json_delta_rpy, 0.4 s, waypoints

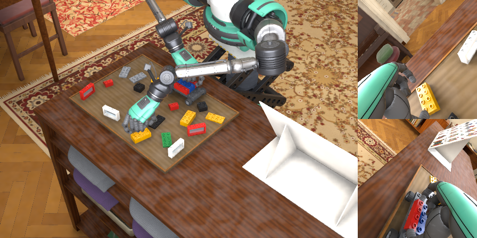R 393 158 878, 2 0 -100, -22 97 0, 39, tips 15 10 115, 15 82 115, 6 45 63, -10 43 56, -22 42 51. L 673 259 876, 1 1 -100, -100 5 -1, 40, tips 15 -9 116, 15 -84 117, 6 -43 74, -10 -40 66, -21 -39 60. Base. Camera 1163 1217 1969, -40 -59 -70, -82 57 -1

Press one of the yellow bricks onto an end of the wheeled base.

{"right": {"position": {"x": 0.1, "y": -0.9, "z": -12.8}, "rotation": {"roll": -0.2, "pitch": 0.1, "yaw": 0.0}, "grip": 0.24, "thumb": {"thumb_x": 3.0, "thumb_y": 29.0, "thumb_z": -7.0}, "index": {"index_x": 3.2, "index_y": -26.7, "index_z": -7.8}, "middle": {"middle_x": 0.0, "middle_y": -0.8, "middle_z": -0.1}, "ring": {"ring_x": -0.1, "ring_y": 0.4, "ring_z": -0.1}, "little": {"little_x": 0.3, "little_y": 0.0, "little_z": 0.4}}, "left": {"position": {"x": 0.4, "y": 0.2, "z": -0.4}, "thumb": {"thumb_x": 0.0, "thumb_y": 0.2, "thumb_z": 0.0}, "middle": {"middle_x": 0.0, "middle_y": 0.1, "middle_z": 0.5}, "ring": {"ring_x": 0.2, "ring_y": 0.0, "ring_z": 0.6}, "little": {"little_x": 0.6, "little_y": 0.0, "little_z": 0.6}}, "base": {"forward": 0.1, "left": 0.0, "turn_left": 0.0}}
